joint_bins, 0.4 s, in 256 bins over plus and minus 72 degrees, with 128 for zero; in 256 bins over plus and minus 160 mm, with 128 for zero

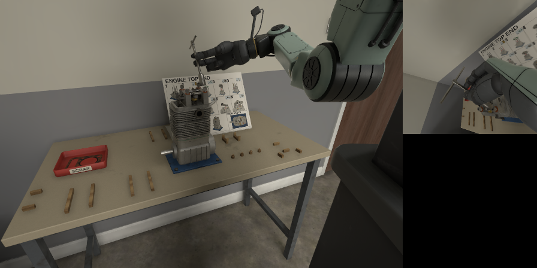R joints -4 8 95 71 -86 29, 503 286 1141, -52 85 -11, 82 45 -35, 3, tips 19 46 149, 30 67 150, 7 67 150, -13 52 67. Torso joints 830. Base. Camera -214 221 1218, 89 7 -45, 8 -100 -1

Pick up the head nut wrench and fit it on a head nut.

129 127 126 129 128 126 0 128 128 128 128 128 128 128 128 128 128 128 128 128 128 128 128
